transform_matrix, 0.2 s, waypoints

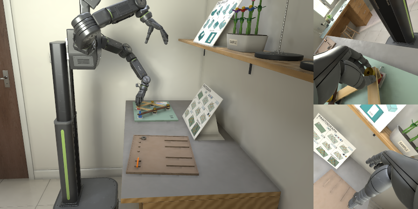R 450 -331 581, 0 0 -100, 100 0 0, 81, tips 13 -10 103, 18 89 104, 3 90 105, -11 90 102, -24 88 86. L 393 259 60, 0 0 -100, 49 87 0, 15, tips 16 -26 104, 20 -55 106, 3 -51 104, -9 -36 47, -18 -35 43. Base. Camera 304 -1621 657, 12 95 -30, 99 -11 3
right matrix: 0.000 1.000 -0.002 0.450 1.000 0.000 0.001 -0.331 0.001 -0.002 -1.000 0.581; gripper: 0.081; thumb: 0.013 -0.010 0.103; index: 0.018 0.089 0.104; middle: 0.003 0.090 0.105; ring: -0.011 0.090 0.102; little: -0.024 0.088 0.086
left matrix: -0.872 0.490 0.000 0.393 0.490 0.872 -0.001 0.259 0.000 -0.001 -1.000 0.060; gripper: 0.015; thumb: 0.016 -0.026 0.104; index: 0.020 -0.055 0.106; middle: 0.003 -0.051 0.104; ring: -0.009 -0.036 0.047; little: -0.018 -0.035 0.043
base: 0.000 0.000 0.000

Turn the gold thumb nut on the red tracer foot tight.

right matrix: 0.000 1.000 -0.002 0.450 1.000 0.000 0.000 -0.331 0.000 -0.002 -1.000 0.581
left matrix: -0.837 0.548 0.000 0.393 0.548 0.837 0.000 0.258 0.000 0.000 -1.000 0.059; gripper: 0.000; thumb: 0.011 -0.050 0.093; index: 0.018 -0.039 0.100; middle: 0.005 -0.042 0.100; ring: -0.009 -0.035 0.047
